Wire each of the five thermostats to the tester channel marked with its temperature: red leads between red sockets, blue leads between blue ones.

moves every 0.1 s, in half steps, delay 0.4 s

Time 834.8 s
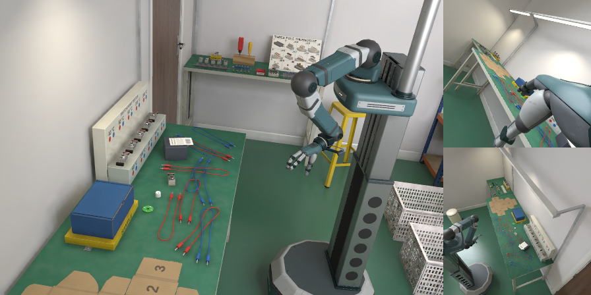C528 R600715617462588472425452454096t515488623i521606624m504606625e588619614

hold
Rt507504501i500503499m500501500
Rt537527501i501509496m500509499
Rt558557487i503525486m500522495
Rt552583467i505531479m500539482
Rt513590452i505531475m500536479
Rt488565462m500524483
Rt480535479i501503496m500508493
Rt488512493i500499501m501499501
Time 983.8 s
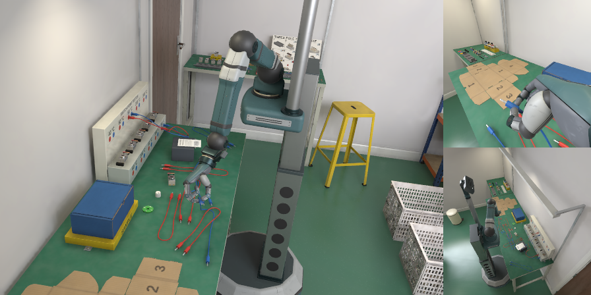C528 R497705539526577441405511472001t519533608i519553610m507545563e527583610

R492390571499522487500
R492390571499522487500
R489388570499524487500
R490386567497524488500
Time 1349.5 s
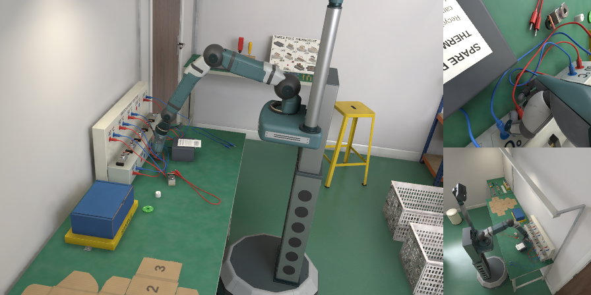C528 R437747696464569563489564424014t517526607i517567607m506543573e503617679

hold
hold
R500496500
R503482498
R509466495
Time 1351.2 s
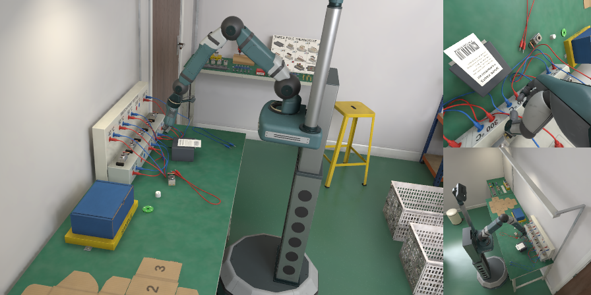C528 R453712704471570565487564424013t517527607i517567608m506543574e521585681

R631538537481504451500
R630538535478506450500
R630538535475508452500
R629540533472512454500
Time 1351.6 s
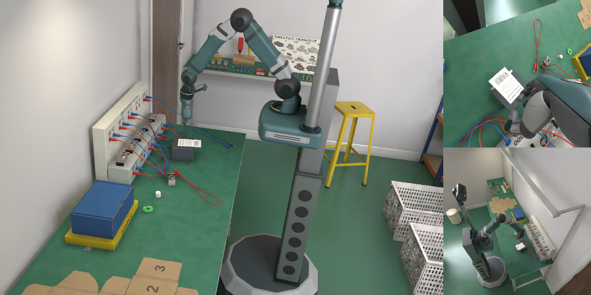C528 R477708711491579561504562421013t517527607i517567608m506543574e529579686

R629540533469516458500
R630540535467522462500
R630540535466528467500
R630540535466532472500
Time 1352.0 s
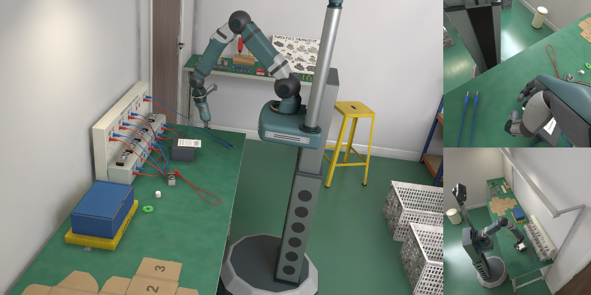C528 R505716718520585549520545413013t517527607i517567608m506543574e527584697

R620538534468534480500
R607534528474536485500
R588528521486532492500
R568520514493528497500
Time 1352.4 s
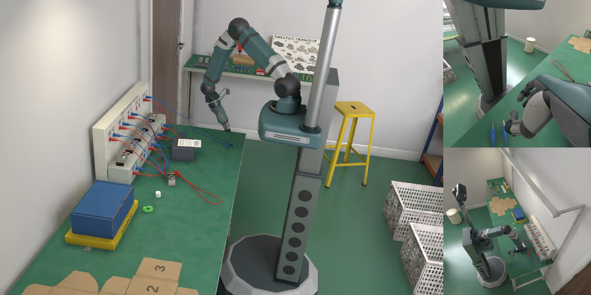C528 R533724724547585524515519403013t517527607i517567608m506543574e529595716

R537512507499516498500
hold
R497502499
R497500499
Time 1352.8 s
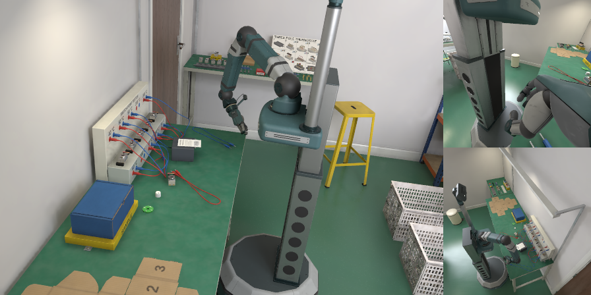C528 R556730730558581495491500400013t517527607i517567608m506543574e542607735

B501500500
R500500500500500500500 B509500500
B523500500
B539500500
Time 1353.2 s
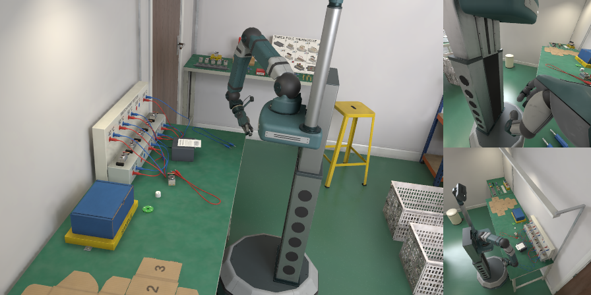C528 R561732730558581491484500401013t517527607i517567608m506543574e546608738

B551500499
B557500499
B557500499
B551500500
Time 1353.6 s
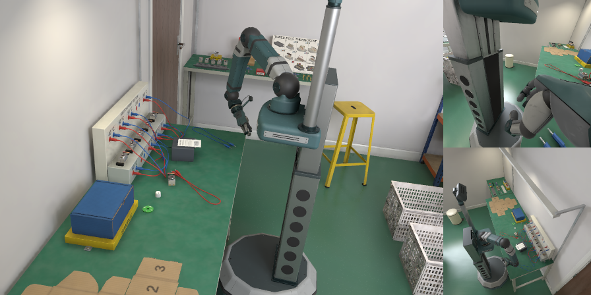C528 R558732731558581491484500401013t517527607i517567608m506543574e543608739

B541500500
B525500500
hold
hold
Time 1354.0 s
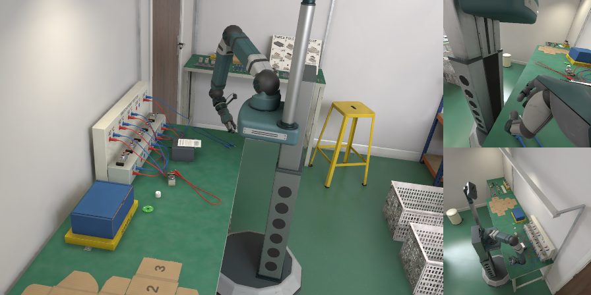C528 R536732736558581491484500401013t517527607i517567608m506543574e521608744

hold
hold
hold
hold
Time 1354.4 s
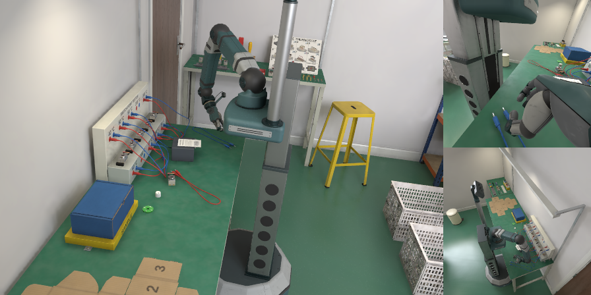C528 R524732739558581491484500401013t517527607i517567608m506543574e510608746

hold
R500526500t500498500i500502500
R497550499
R497562499500498500500
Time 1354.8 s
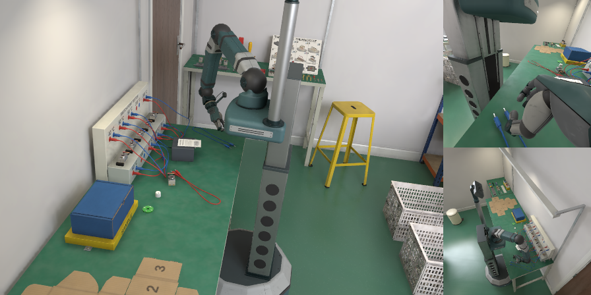C528 R524732739558581491484500401013t517527607i517567608m506543574e510608746

R497554499
R497534499
R498514501
hold
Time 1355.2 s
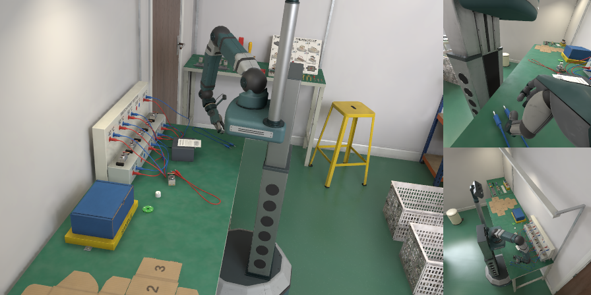C528 R524737738558581490484500401015t517526606i517568608m506543574e509613748

hold
R514512489500502500500
R526528477500504500500
R531538471500506500500
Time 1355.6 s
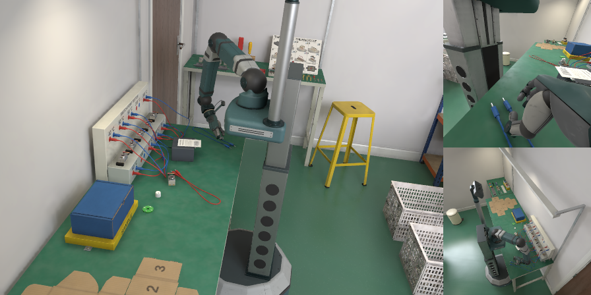C528 R524744738558581491485500401016t517525607i517569608m506543574e508620749

R530538472500506500500
R521536480
R510532489500502500500
R502520496
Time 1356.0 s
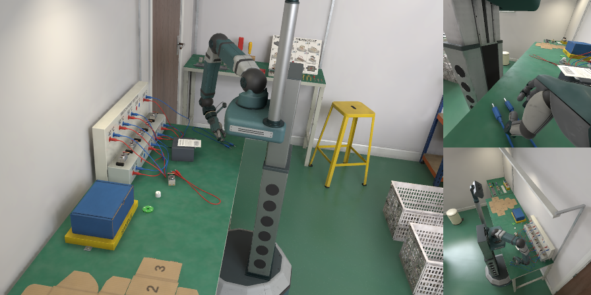C528 R526747736558581490483500401016t517525607i517569608m506543574e509621750

R500508500
hold
hold
Rt499500500
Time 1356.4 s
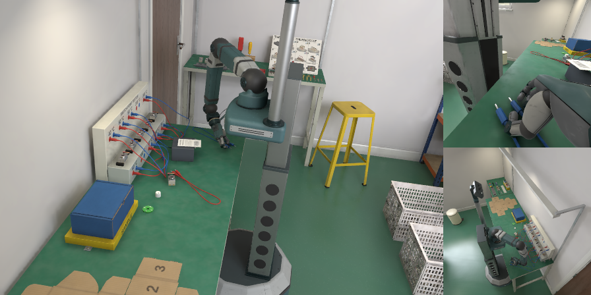C528 R531754732558581488480500402016t517525607i517569608m506543574e510627753

Rt498500500
Ri499500501
hold
Rt498501500
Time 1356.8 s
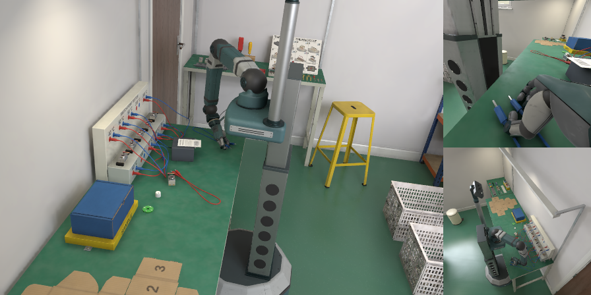C528 R530755732558581489480500402016t518525606i517569607m506543574e510628753

Rt499505500i500495500
Rt500505500
Ri501495500
Rt499500500i500495500
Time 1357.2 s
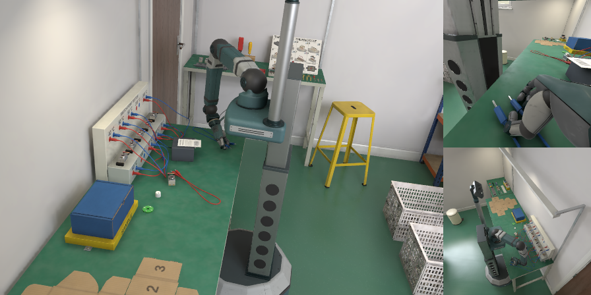C528 R530755732558581489480500402016t518525606i517569607m506543574e510628753

Ri501495500
hold
Ri500495500
Rt499500500i500495500
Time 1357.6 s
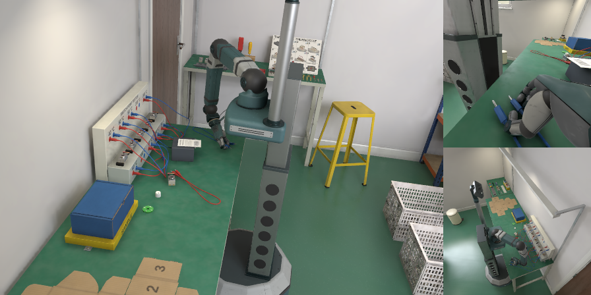C528 R530755732558581489480500402013t518526607i518565608m506543574e510628753

Ri500495500
Ri501495500
Ri501495500
Ri501495500
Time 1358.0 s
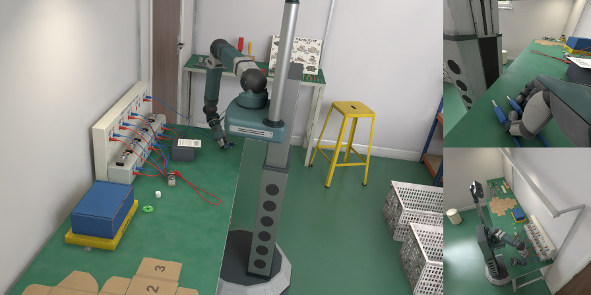C528 R530755732558581489480500402011t518525607i518560608m506543574e510628753

Ri500495500
Ri500498500
Rt500507498i501495497m500500499
Rt500513496i502490493m500500497
